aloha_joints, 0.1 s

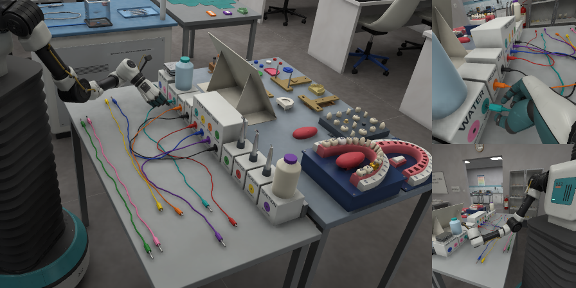R joints 16 15 66 -41 -84 153, 449 -519 50, 47 -50 -73, -73 -69 0, 11, tips 15 28 124, 15 65 126, 6 43 74, -10 40 66, -21 39 59. Torso joints 430. Base. Camera -1160 -1137 1022, 80 18 -57, 28 -96 9
[0.281, 0.254, 1.144, -0.716, -1.468, 2.669, 0.12, 0.015, 0.028, 0.124, 0.015, 0.065, 0.126, 0.006, 0.043, 0.074, -0.010, 0.040, 0.066, -0.021, 0.039, 0.059, 0.430, 0.000, 0.000, 0.000]

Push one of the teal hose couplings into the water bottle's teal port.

[0.213, 0.230, 1.151, -0.850, -1.383, 2.824, 0.12, 0.015, 0.028, 0.124, 0.015, 0.065, 0.126, 0.006, 0.043, 0.074, -0.010, 0.040, 0.065, -0.021, 0.039, 0.059, 0.430, 0.000, 0.000, 0.000]
